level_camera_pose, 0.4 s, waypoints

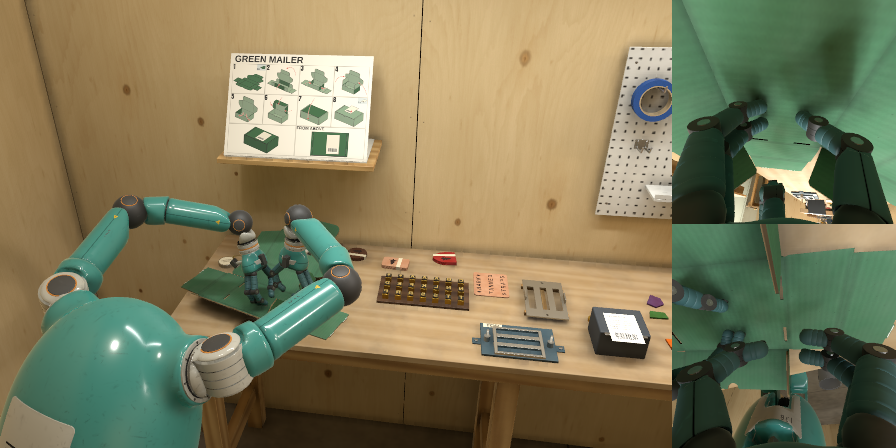R -148 980 1411, -15 98 -9, 84 8 -53, 30, tips 0 -24 130, 12 23 130, -12 23 130. L -220 1023 1462, 28 93 -22, 49 6 87, 30, tips 0 21 144, 12 -26 144, -12 -25 146. Base. Camera 1863, -1 47 88, 100 2 0
R463745603485598491584508447030t500500500i500500500m500500500 L445756615528593478549506587030t500500500i500500500m500500500 B500500500

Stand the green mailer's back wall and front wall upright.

R470733603467594492560514421030 L445760615527593476549508587034t500505502i500500502
